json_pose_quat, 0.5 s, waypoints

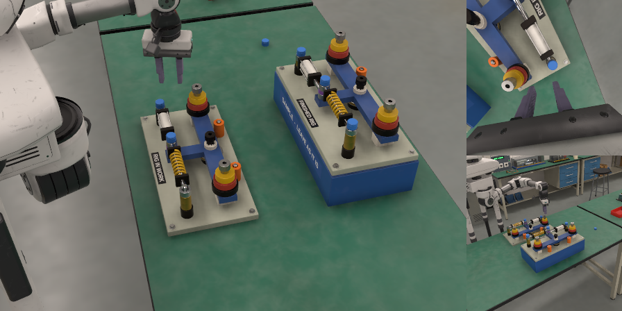R 605 317 937, 0 0 -100, -84 54 0, 34. Base. Camera 118 -864 1837, 36 65 -67, 87 -49 -1
{"arm": {"position": [0.605, 0.317, 0.937], "rotation": [0.001, -0.479, 0.878, 0.000], "gripper": 0.034}, "base": [0.000, 0.000, 0.000]}

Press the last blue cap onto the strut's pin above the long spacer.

{"arm": {"position": [0.718, 0.287, 0.929], "rotation": [0.000, -0.417, 0.909, -0.001]}}
